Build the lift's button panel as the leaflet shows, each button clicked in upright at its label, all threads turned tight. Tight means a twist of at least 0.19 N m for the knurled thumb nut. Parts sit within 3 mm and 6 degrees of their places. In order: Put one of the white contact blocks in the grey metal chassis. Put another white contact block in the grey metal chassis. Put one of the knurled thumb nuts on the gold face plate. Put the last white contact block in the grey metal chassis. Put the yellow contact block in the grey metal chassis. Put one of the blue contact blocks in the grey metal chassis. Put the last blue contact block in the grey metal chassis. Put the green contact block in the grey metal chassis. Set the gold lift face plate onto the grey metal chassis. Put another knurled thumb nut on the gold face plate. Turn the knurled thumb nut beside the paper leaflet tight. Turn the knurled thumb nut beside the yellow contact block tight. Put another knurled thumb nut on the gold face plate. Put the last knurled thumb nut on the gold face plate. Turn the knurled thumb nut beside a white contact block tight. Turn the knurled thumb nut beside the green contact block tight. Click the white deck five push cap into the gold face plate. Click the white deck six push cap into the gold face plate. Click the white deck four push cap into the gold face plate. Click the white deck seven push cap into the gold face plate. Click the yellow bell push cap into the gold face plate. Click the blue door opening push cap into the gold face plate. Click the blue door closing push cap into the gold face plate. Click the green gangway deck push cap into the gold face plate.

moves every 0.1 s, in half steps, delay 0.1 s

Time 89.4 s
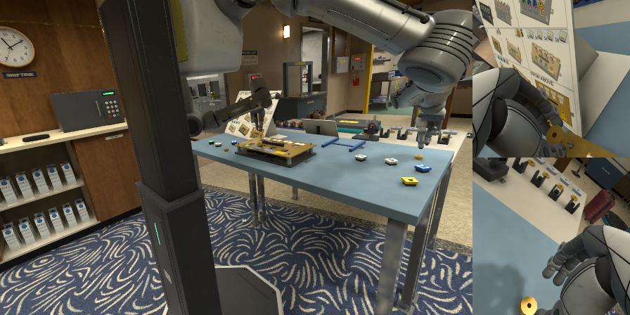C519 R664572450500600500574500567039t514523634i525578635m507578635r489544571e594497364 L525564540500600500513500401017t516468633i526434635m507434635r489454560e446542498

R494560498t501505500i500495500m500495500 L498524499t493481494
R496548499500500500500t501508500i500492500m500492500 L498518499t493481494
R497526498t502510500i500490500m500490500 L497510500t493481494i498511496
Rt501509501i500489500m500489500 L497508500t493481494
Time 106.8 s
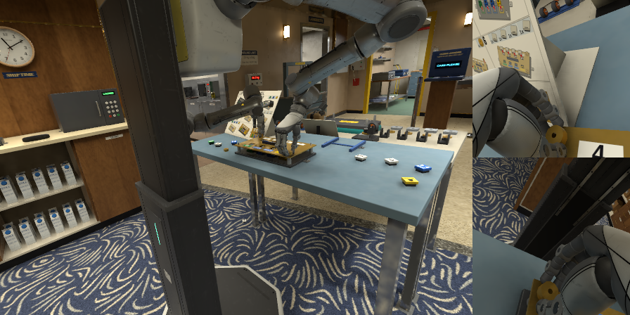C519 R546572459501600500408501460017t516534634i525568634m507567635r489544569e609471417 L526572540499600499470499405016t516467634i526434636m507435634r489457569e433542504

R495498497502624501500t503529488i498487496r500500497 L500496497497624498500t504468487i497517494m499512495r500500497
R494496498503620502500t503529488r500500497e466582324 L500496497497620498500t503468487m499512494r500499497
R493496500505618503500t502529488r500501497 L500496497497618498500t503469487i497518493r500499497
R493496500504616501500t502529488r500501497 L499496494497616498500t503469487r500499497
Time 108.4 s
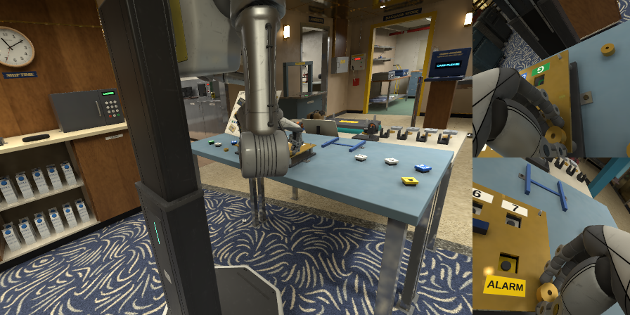C519 R545572459500600500598500522020t515531634i526568634m507567635r488546560e508541369 L525572540501600499548500588018t515468634i527434636m505434635r489453560e462485568

R497498500i500502500m500502500 L500498497502516501500t500499500i500497500m500499500
Rt499496500i500505501m500505500r500499502 Lt500503500i500494500m500495500r500501501
Rm500506500r500499505 Lt499505500i500494500m501493500r500502505
Rr501497507 L500498497i499496500r500503507
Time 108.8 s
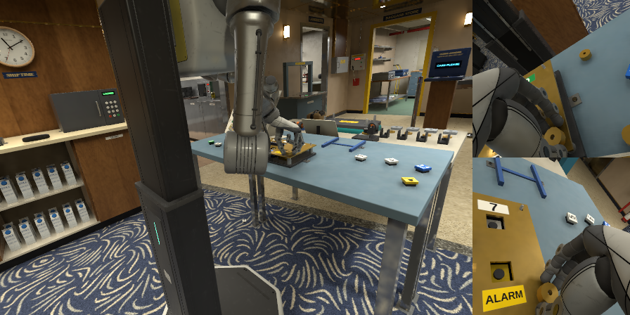C519 R545572460500600500600500504024t515530634i526571635m507570635r488546560e502542375 L525572540500600499562500578023t515470634i527430636m505430635r489454560e466485566

Rr501498507 Lt500502500m501498500r500502507
Rr500499506 Lr500501506
R502500497
Rr500500502
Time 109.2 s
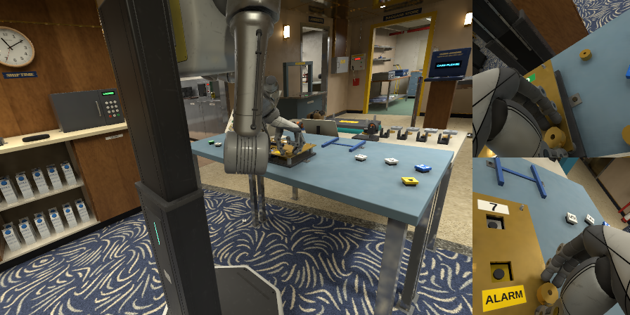C519 R545572460500600500600500504031t515527634i526573635m507575635r489543570e502542375 L525572540500600500562500578031t515473634i526426636m506425635r489457570e466485566

hold
Lr500500501
hold
hold
Re466496510
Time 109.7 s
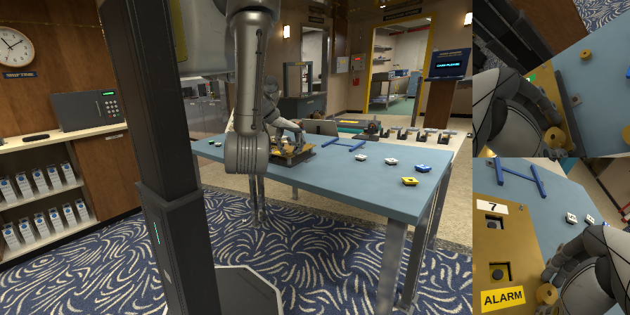C519 R545572459500600500600500504031t515527634i526573635m507575635r489543571e502542375 L525572540500600500562500578031t515473634i526426636m506426635r489457571e466485566

Re427490519
Re407484527
Re406480531
R498498499e427482529
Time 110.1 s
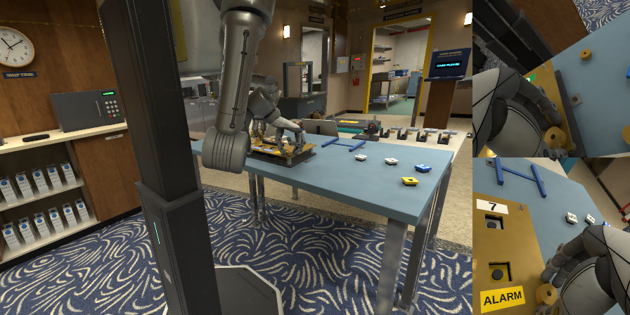C519 R545572459500600499600500504031t515527634i526574635m507575635r489543571e490540378 L525572540500600500562500578031t515473634i526426636m506426635r489457571e466485566

Re464490516
hold
hold
hold
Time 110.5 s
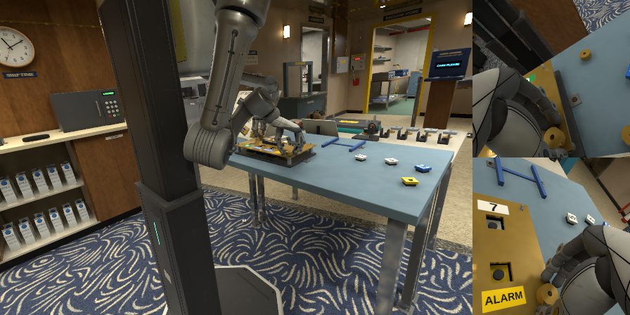C519 R545572460500600500600500504031t515527634i526574635m507575635r489543571e481538381 L525572540500600500562500578031t515473634i526426636m506426635r489457571e466485566

R500498497501496498500 L500498497500496500500
R497498498501474498500e563514454 L498498499500474500500
R497500498500446500500e626520410 L500498500500444500500
R500500493499412502500 L501498498500412500500
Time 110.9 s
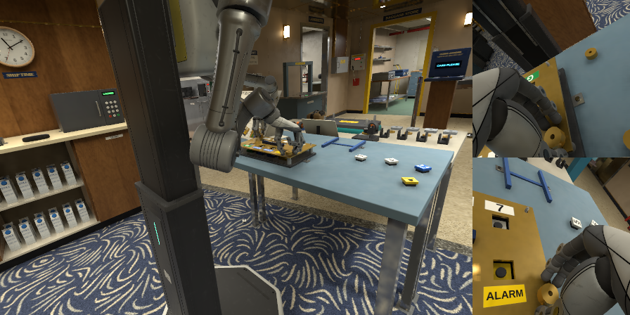C519 R545572460501600500599499516031t515527634i526574635m507575635r489543571e485539378 L525572541500600500552501585031t515473634i526426636m506426635r489457571e465485567

R502500494500388503500 L501498496500388500500
R500498497502376501500 L497498498501376498500e384502515
R498496496502374501500 L494498501501374498500
R500496497500376503500i499501500 L497498500501378498500
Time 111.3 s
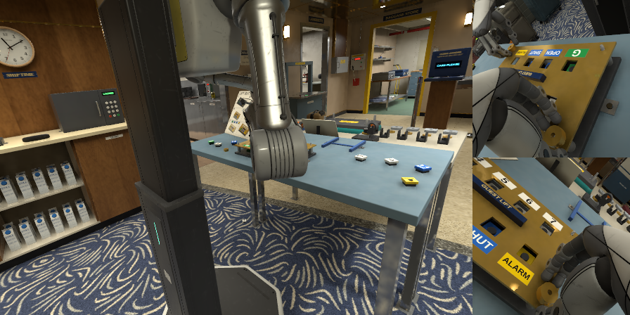C519 R545572459502600500559499581031t515527634i526574635m507575635r489543571e517537355 L525572540499600501477499597031t515473634i526426636m506426635r489457571e447487570

R501496498500380503500 L500500497500382497500e384542474
R501498498500384503500 L501498496498386496500e385580445
R501498496500386503500 L496498495501386496500
R501496496499382502500i501500500 L497498493502382497500
